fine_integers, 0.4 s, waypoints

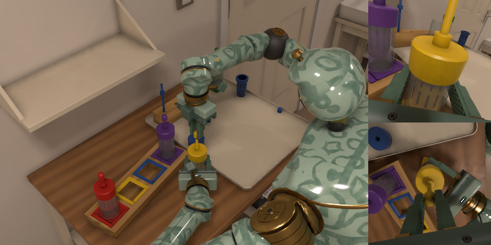R 470 8 209, 0 0 -100, -99 13 0, 17. L 475 0 84, 59 -79 -14, -80 -60 0, 54. Base. Camera -66 707 1017, 48 -58 -66, -79 -61 -4
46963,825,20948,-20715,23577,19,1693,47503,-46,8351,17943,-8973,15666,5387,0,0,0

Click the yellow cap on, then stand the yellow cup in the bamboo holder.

46915,813,18867,-20704,23568,21,34,47509,-34,8310,17940,-8949,15654,4392,6,5,0
